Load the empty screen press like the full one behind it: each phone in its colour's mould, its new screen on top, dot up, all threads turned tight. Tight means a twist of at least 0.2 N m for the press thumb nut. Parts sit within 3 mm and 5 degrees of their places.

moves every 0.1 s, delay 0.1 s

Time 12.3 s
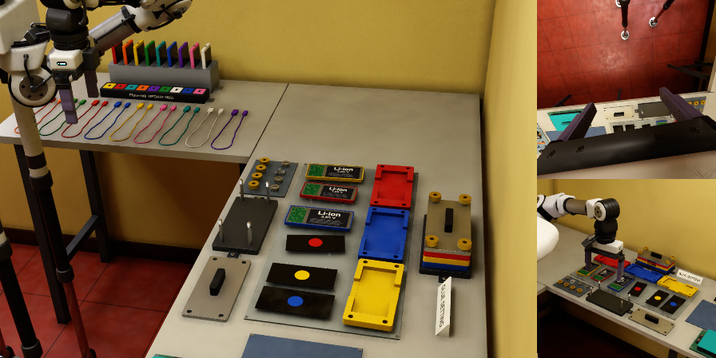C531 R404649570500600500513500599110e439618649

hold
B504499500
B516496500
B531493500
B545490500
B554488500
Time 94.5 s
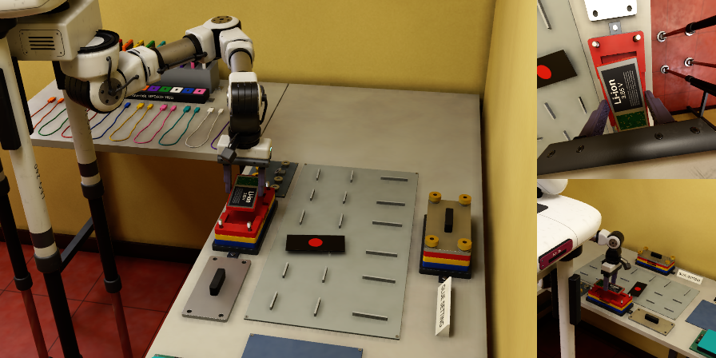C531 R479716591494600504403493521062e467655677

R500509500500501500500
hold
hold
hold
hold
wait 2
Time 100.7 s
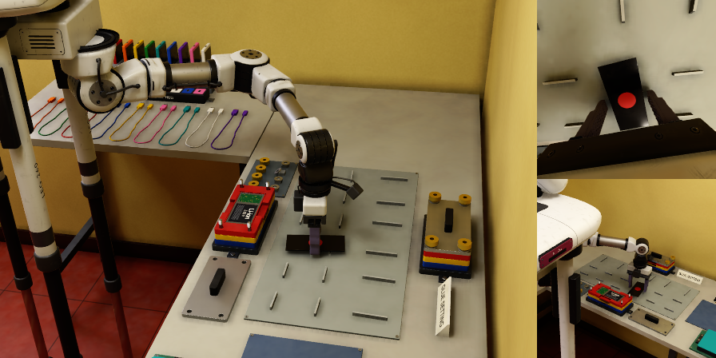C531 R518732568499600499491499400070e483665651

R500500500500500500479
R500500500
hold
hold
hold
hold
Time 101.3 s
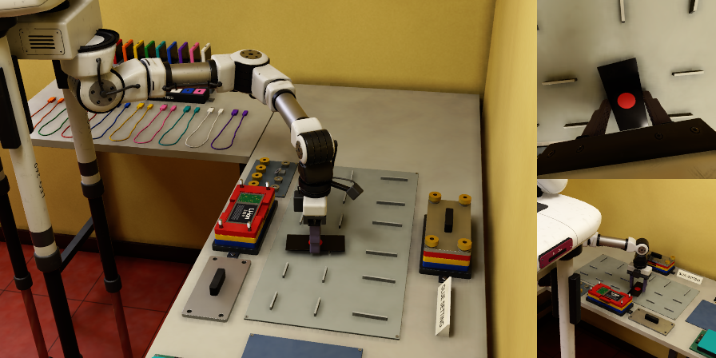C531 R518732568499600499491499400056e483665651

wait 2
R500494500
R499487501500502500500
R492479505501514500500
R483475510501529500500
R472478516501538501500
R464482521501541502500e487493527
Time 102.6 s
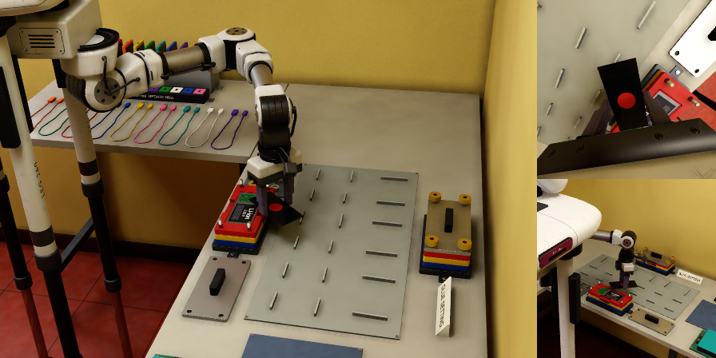C531 R493715583498600503410500456056e472655671

R462490522500541503500
R473504516500538503500
R485518509500533503500
R494522503500520502500e498515502
R498518501500508500500
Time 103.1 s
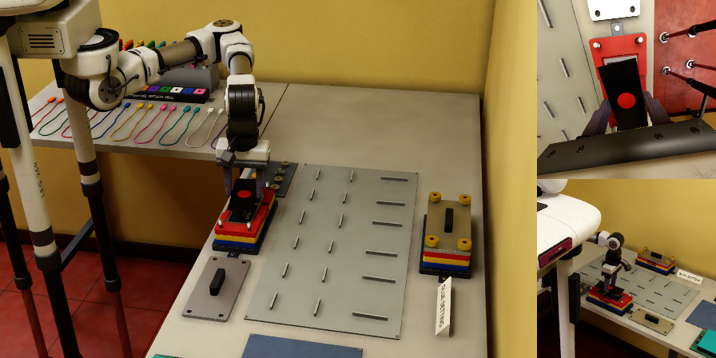C531 R479717591496600505402495521056e467657678

R500510500
hold
hold
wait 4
R501501499500500500490
R502502498
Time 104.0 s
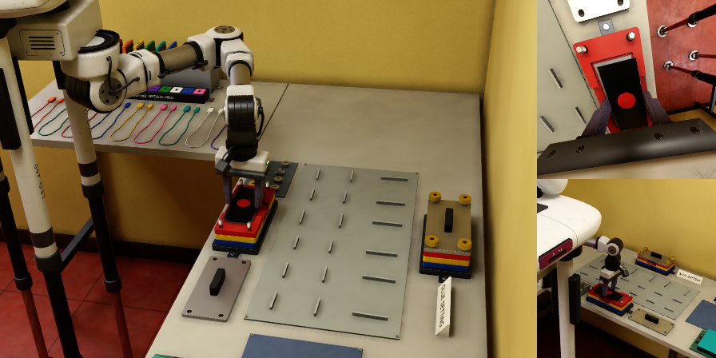C531 R479720591496600505403495524056e467659678

R502503498
R501503499
R501502497
R502501495
R502500496500500499500
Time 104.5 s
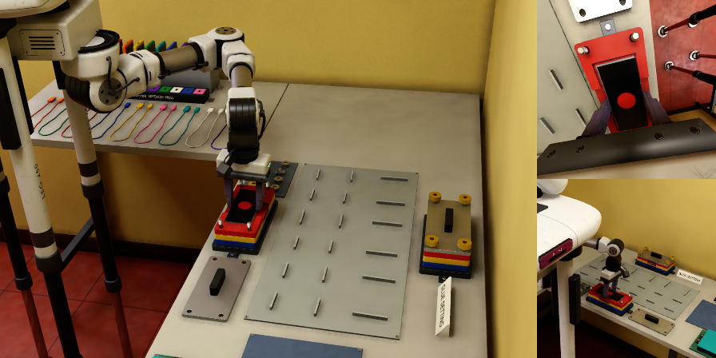C531 R479722590496600505403495524056e468659676

R501500499499500498500
R500501500498500497500
R499501500498500496500
hold
R500500500500500499510
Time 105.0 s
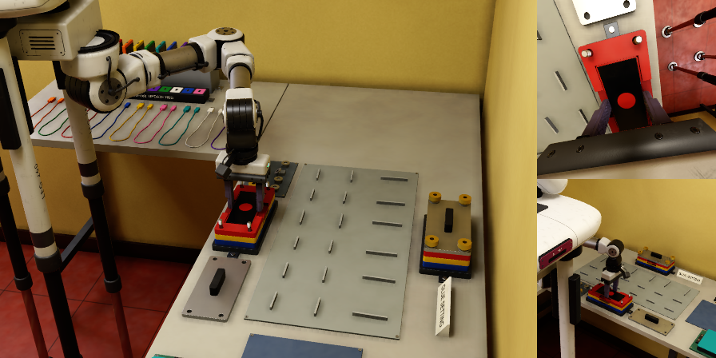C531 R480722589501600502403500524056e467660677

R500500500500500500509
hold
hold
hold
hold
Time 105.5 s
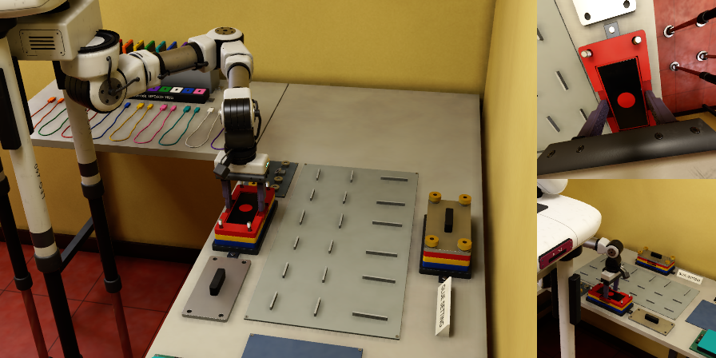C531 R480722589501600502403501524065e467660677

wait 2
R500494500
R500488499500500500467
R498482489
R495481477
R491487462
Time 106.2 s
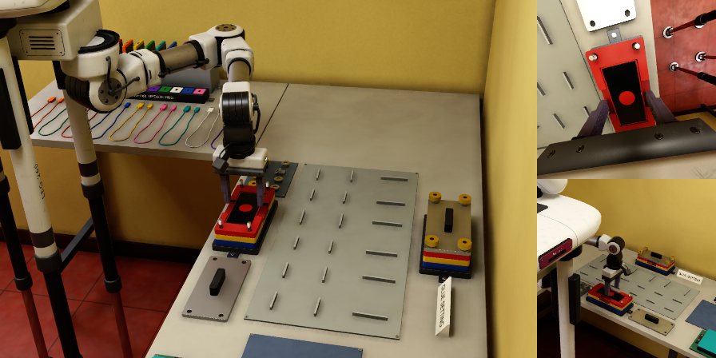C531 R479715585501600502403501524060e470656673

R489495452
R488499447499500501500e531503448
R487500446e527505446
R487500447
R487501447499500500500
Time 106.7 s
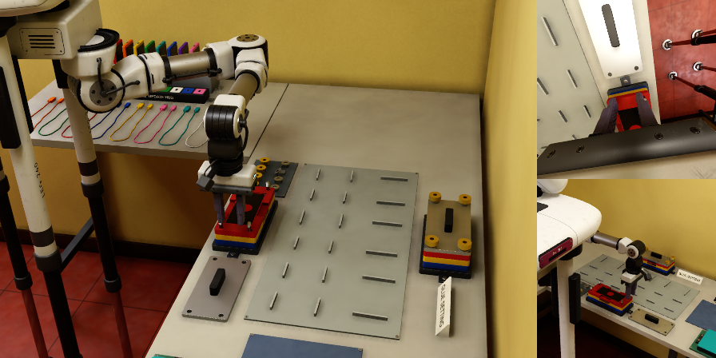C531 R472714558500600502403500524032e485656647

R488502447
R489507449
R491518461499500500500
R494528475
R497527489
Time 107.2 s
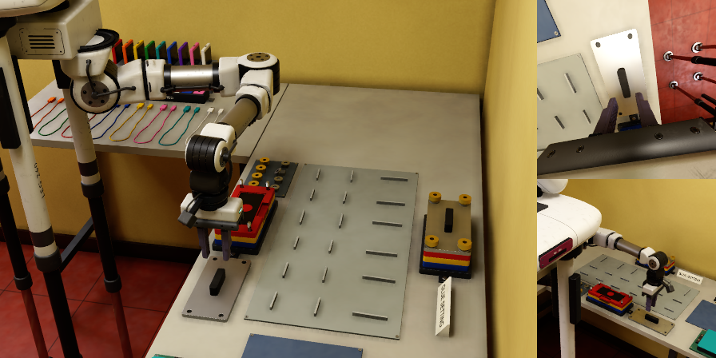C531 R467721536500600501403500523032e489659623

R499519496499500500500
R500509499
hold
hold
hold
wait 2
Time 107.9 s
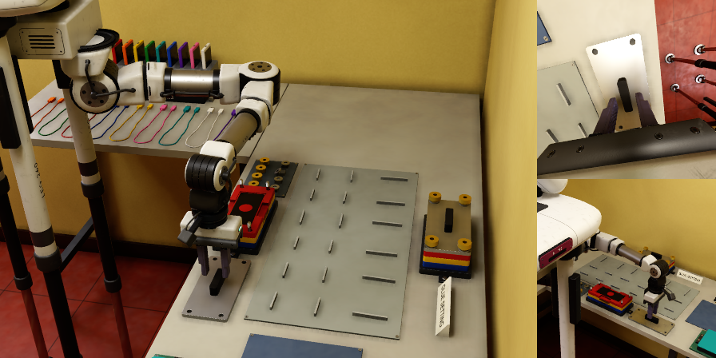C531 R466726535500600501403500524032e489662622

hold
R501504500499500500500
R501508500
R501513500e499511501
R501515500
R500512500
R500507500
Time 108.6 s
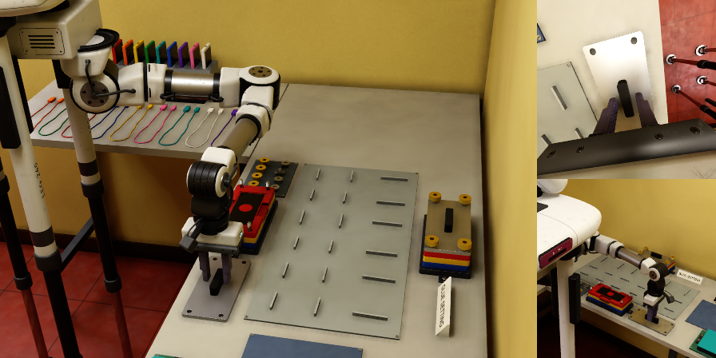C531 R467732535500600500403500524032e489666623

R500503500
hold
hold
R500500500500500500468
hold
hold
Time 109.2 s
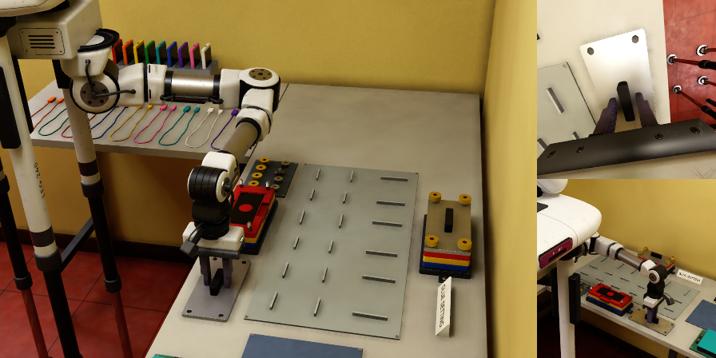C531 R467733535500600500403500524032e489666623

hold
hold
hold
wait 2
R500494500
R500487500
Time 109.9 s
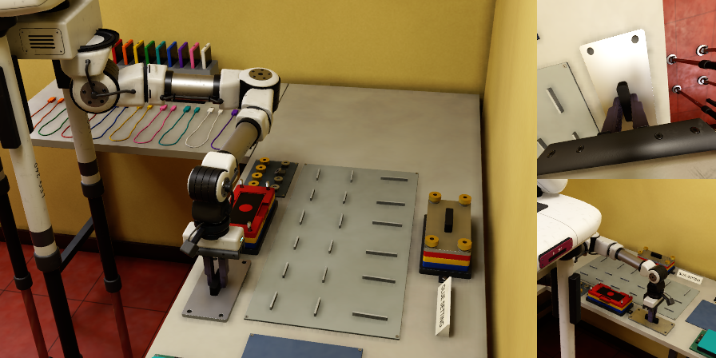C531 R467732535500600500403500524016e489666623

R500473500
R500461502
R502456509
R504460520
R508473534
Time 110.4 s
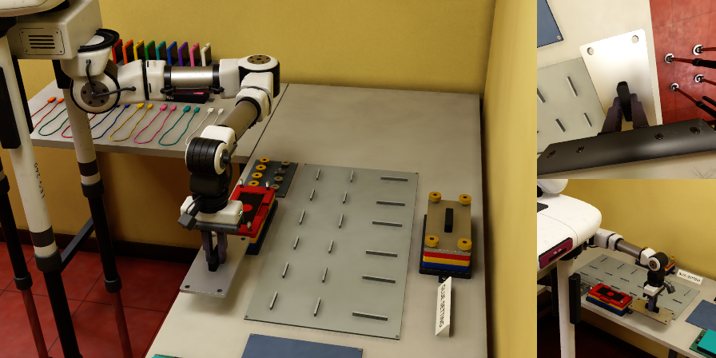C531 R468715539500600500403500523016e489656627

R510486545
R511493550e487500553
R511494551e483502554
R511495551
R511495552
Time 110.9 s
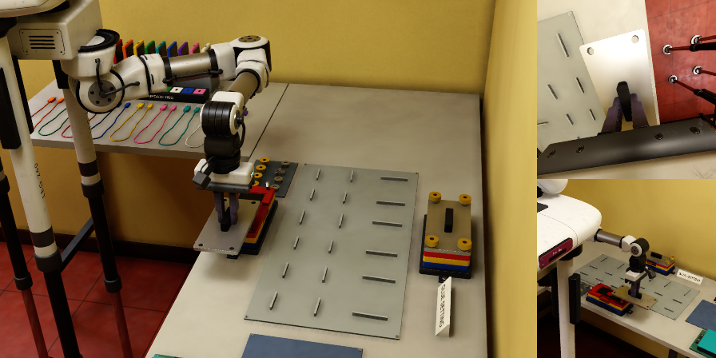C531 R474710564500600499403500524016e482655654

R511494551
R511495550
R510499545
R508505537
R505509521
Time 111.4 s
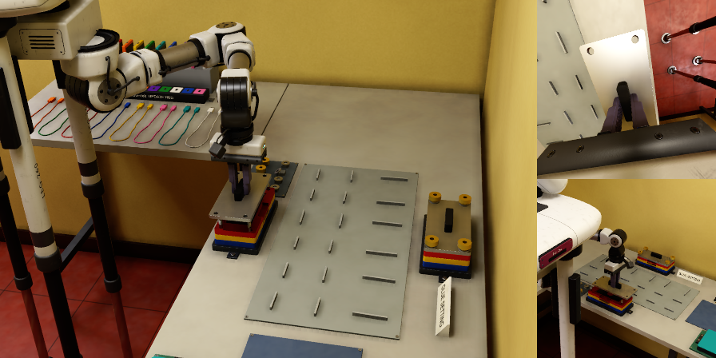C531 R479709588500600499403500524016e467656678

R502511508
R500507500
hold
R500499500
hold
hold
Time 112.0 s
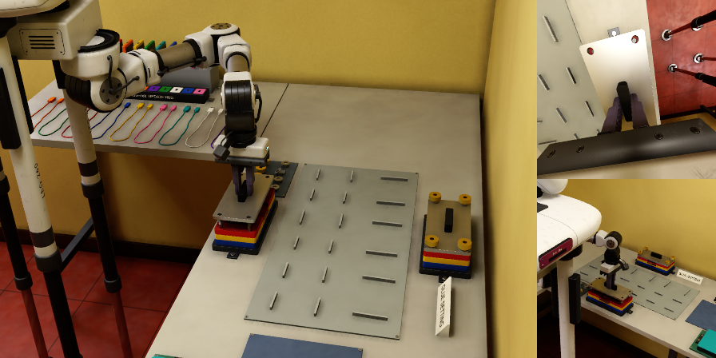C531 R480713590500600500403500523016e465657680

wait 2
R500499499
R500500499
R500502500
R500503500
R500503500
R500504500
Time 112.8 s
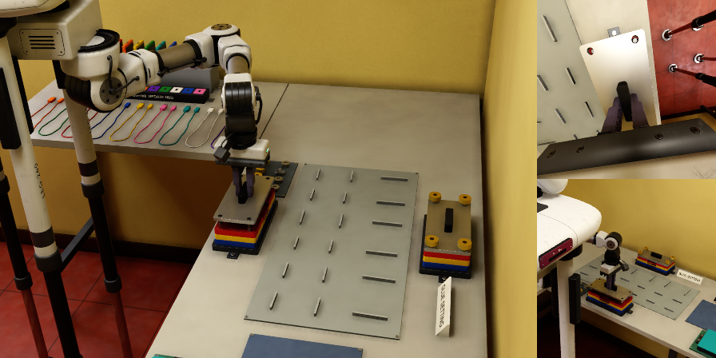C531 R480714590500600500403500523016e465658679

hold
hold
hold
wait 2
R499503500
R499508500
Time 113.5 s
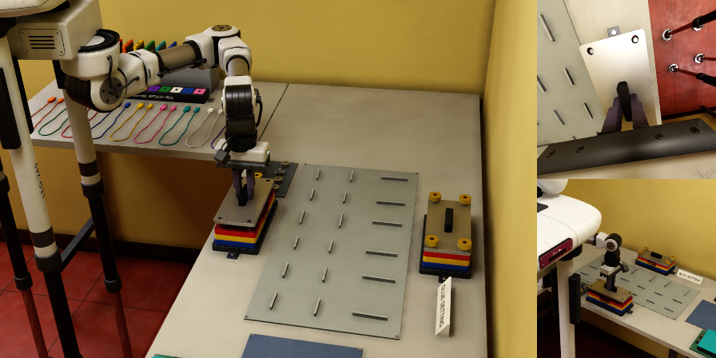C531 R480715590500600500403500523016e465659679

R500509500499500500500e498510501
R500506500
R500502500
R500501500500500500510
R500500500500500500508
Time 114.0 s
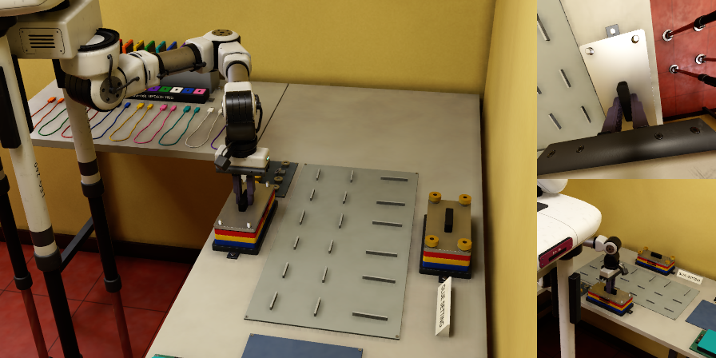C531 R480719590500600499403500523016e465662680

hold
hold
hold
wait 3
R500494500
R500486501500500500508
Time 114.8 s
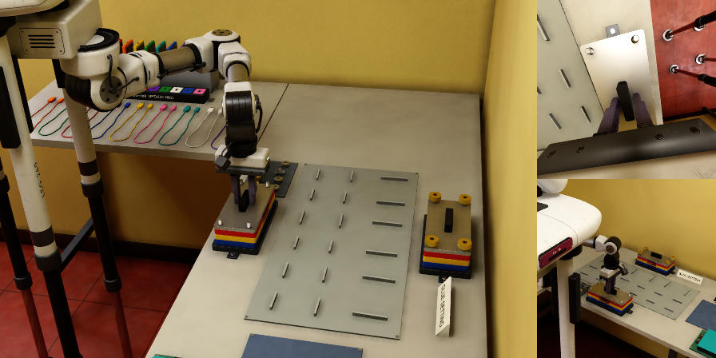C531 R480719590500600499403500523024e465661680

R502475505e498490502
R505470512501500500500e494488508
R511477528
R517490542
R520498550
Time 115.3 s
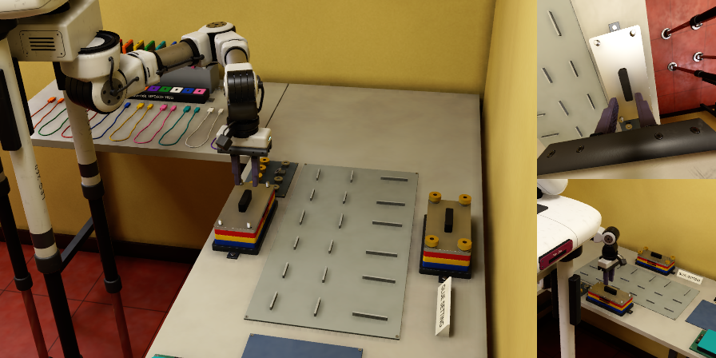C531 R483708598500600500403500524032e458657687

R520501550
R520504549
R519510547
R515521537
R510532524e485519507
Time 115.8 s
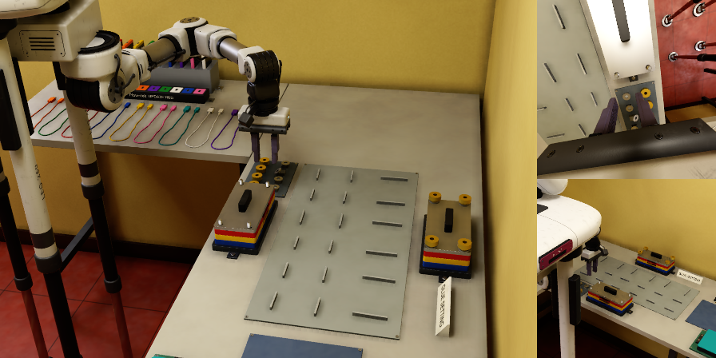C531 R493710623500600499403500523032e441660698

R505539511501500499500e492521503
R502539504e496521500
R500530500
R500520500
R500510500
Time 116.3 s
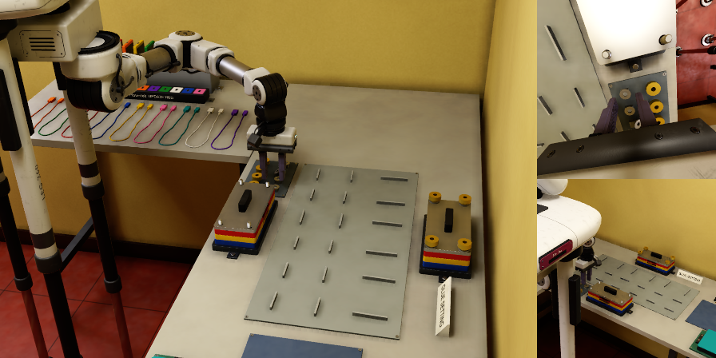C531 R495728628500600500403500523032e439669698

hold
hold
hold
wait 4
R501503500
R502506499
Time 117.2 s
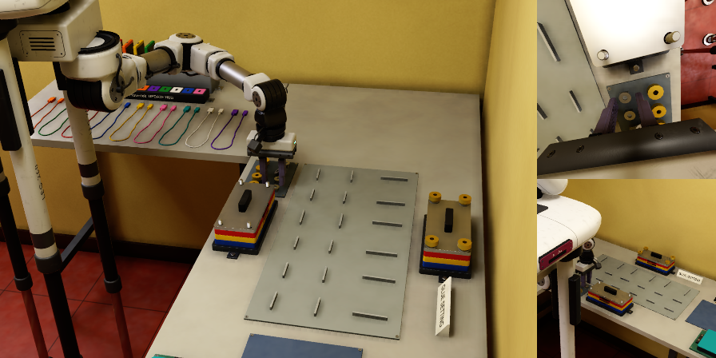C531 R495730628500600500403500523032e439670698

R502507499499500500500
R501506500
R500504500
hold
R500500500
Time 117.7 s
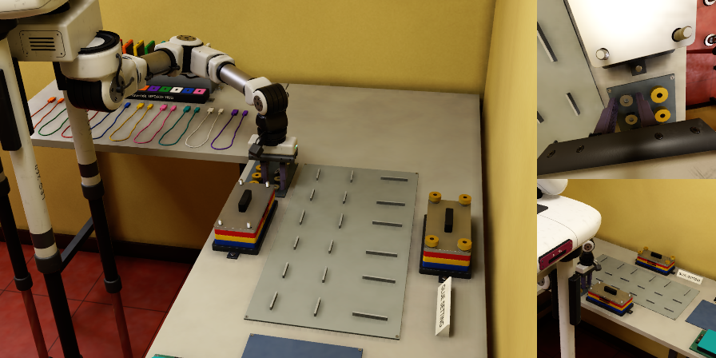C531 R496733627500600499403500523032e439671698

R500500500500500500483
hold
R500500500
hold
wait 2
R500493500500500500493
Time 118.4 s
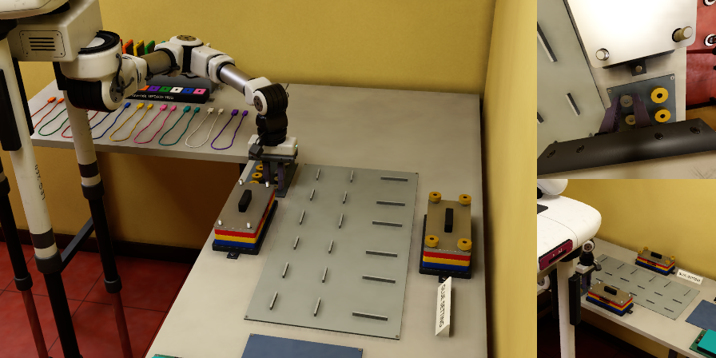C531 R496733627500600499403500523021e439671698

R499486499
R492476494
R485469488
R475466481
R469468475
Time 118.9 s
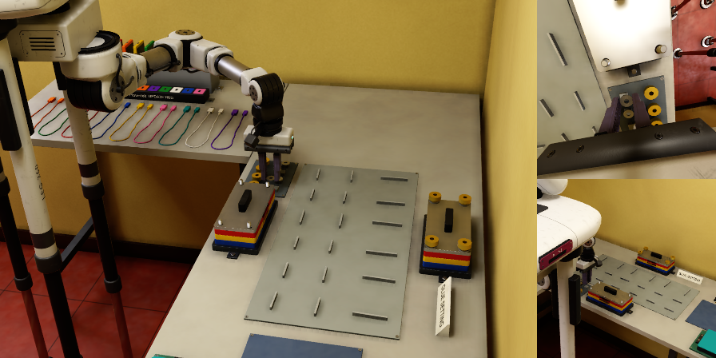C531 R492722624501600499403501523021e440665699

R467471474
R470475476500500501500e511491495
R479486483
R488498490
R495502496
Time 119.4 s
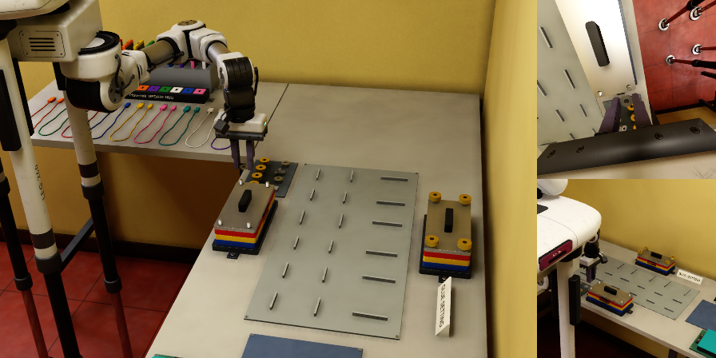C531 R478710613500600500403500523021e444660697

hold
hold
R500500500
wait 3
R500504500500500500490
R500508500
R500511500
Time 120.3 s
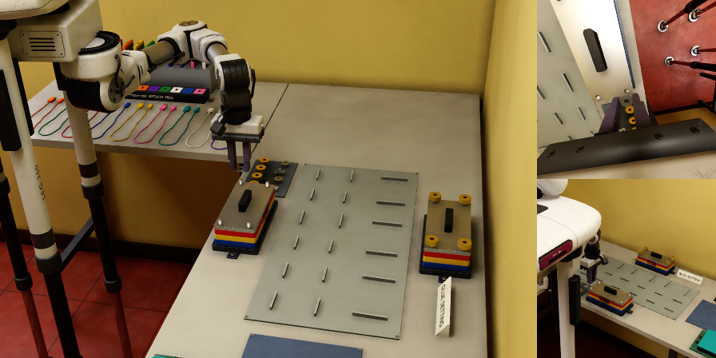C531 R477711612500600499403500523021e444661697

R500512500
R500511500
R500509500
R500506500
R500504500
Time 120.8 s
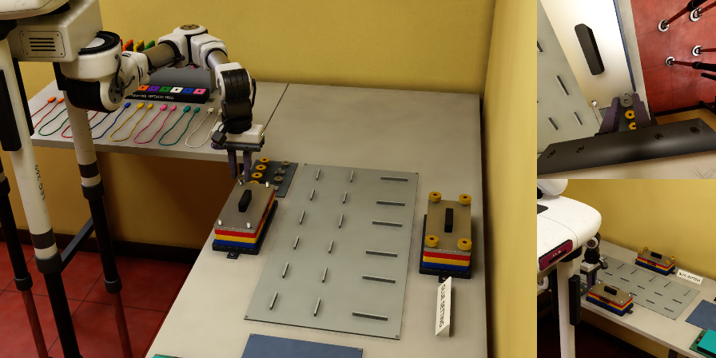C531 R477717612500600499403500523021e443664697

R500504500
R500505500
R500506500
R500505500
R500504500
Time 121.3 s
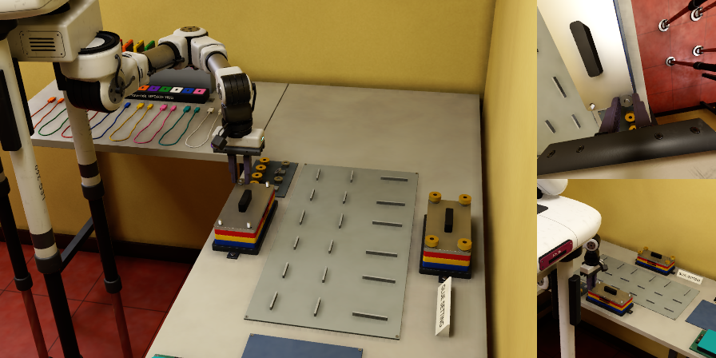C531 R477719612500600499403500523021e443665697

R500503500
hold
hold
hold
R500501500500500500510
R500501500500500500509
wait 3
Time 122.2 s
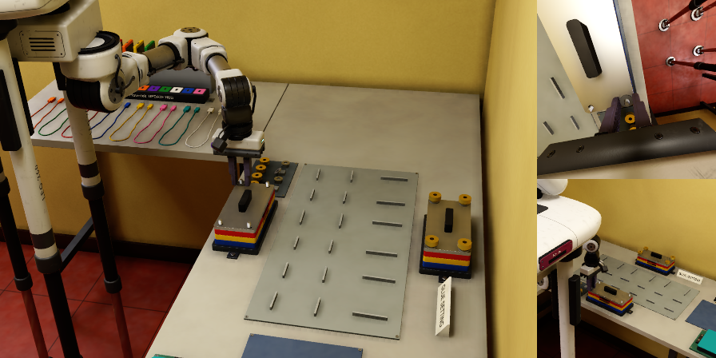C531 R477720612500600500403500523024e443665697

hold
hold
hold
R500495500
R501489501500500500503
R505480505
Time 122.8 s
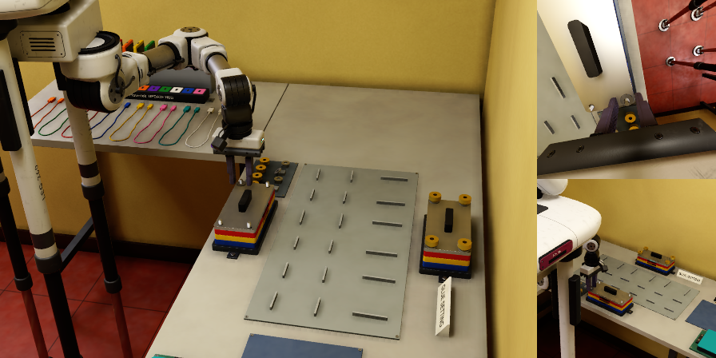C531 R477718612500600499403500523030e443664697

R510476512
R519483525
R528494535e482501508
R533501540
R532505539
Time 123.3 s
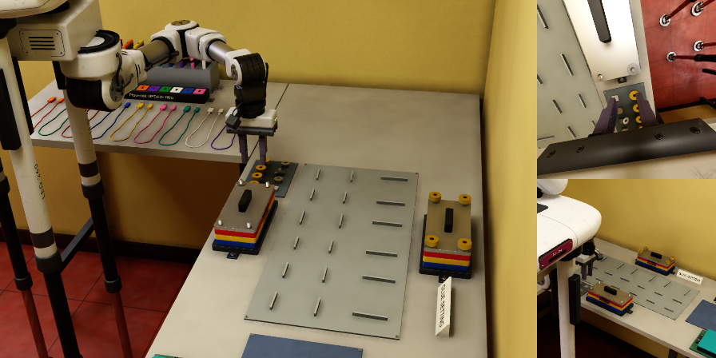C531 R488711626500600499403500523033e437661700

R527516534501500500500
R522526526
R513534515
R506535507
R501528501
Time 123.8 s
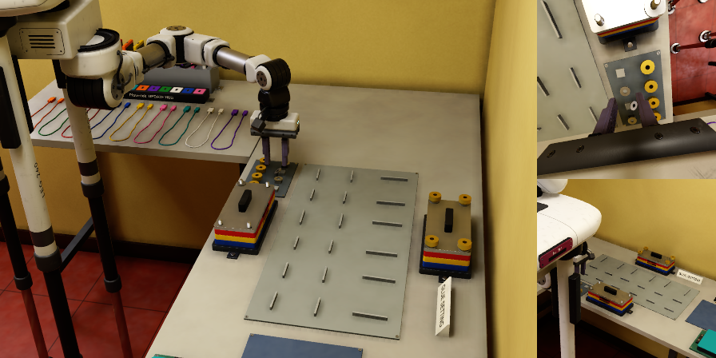C531 R497725637499600500403500523033e433667701

R500518500e498513500
R500508500e499509500
Re500503500
R500499500
hold
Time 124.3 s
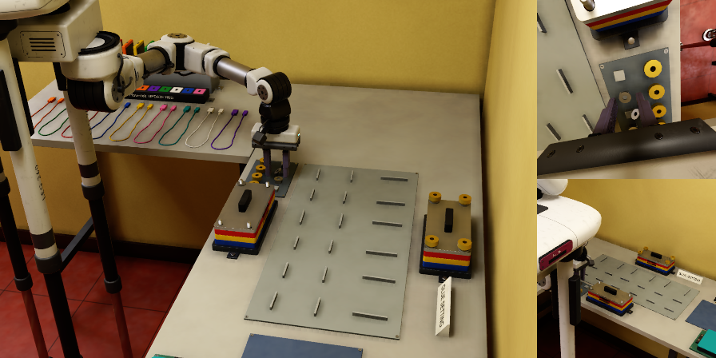C531 R497729637500600500403500523033e433670701

hold
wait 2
R501503499
R502507499
R502508499
R501506500
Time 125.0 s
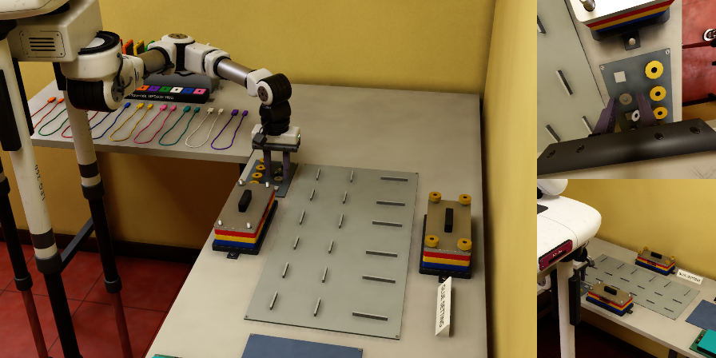C531 R498731637500600500403500523033e434671701

hold
R500501500499500500500
R500500500499500500481
hold
hold
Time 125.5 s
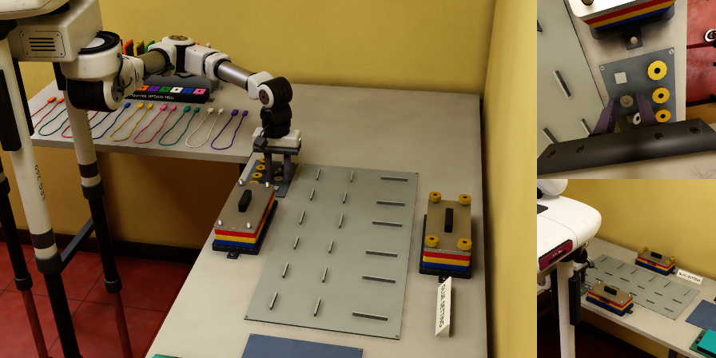C531 R498733637500600499403500523033e433672701

hold
hold
hold
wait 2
R500495500
R500489499
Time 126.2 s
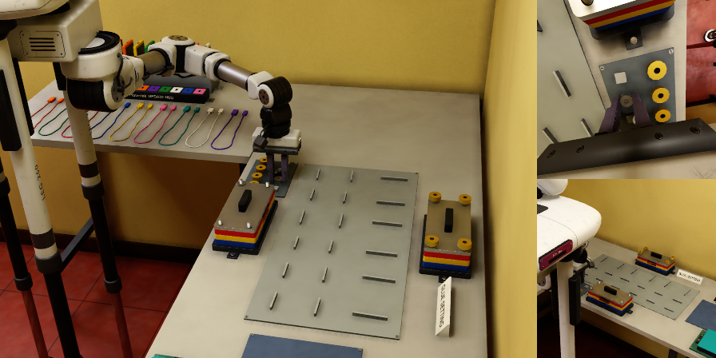C531 R498732637500600499403500523021e433671701

R499479494
R497473488
R495471475
R493474465
R492475459
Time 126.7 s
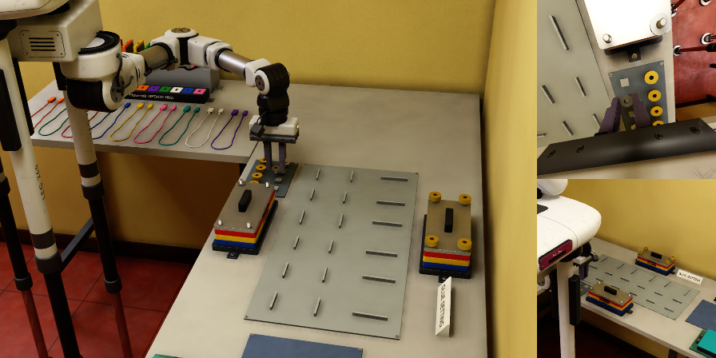C531 R496719627500600499403500523021e440665699

R492476459e530491484
R493478463e527492485
R494483468e524493485
R496492478
R498501487
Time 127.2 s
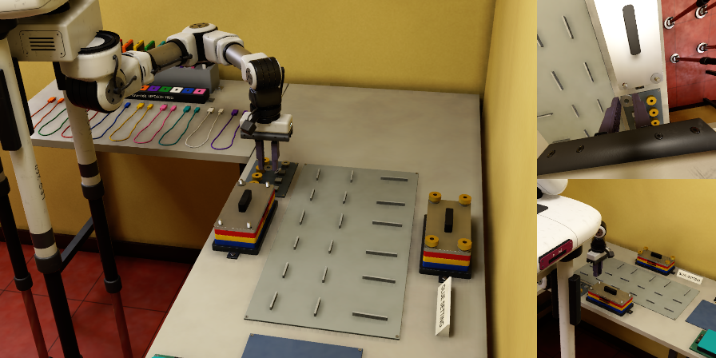C531 R492709610500600499403500523021e452661691

hold
hold
R500500500
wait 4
R500504500500500500490
R500508500
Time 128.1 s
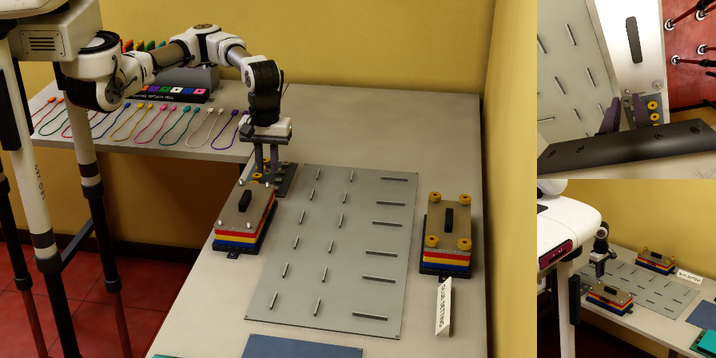C531 R492710609500600499403500523021e453661690

R500511500
R500512500
R500511500
R500509500
R500506500
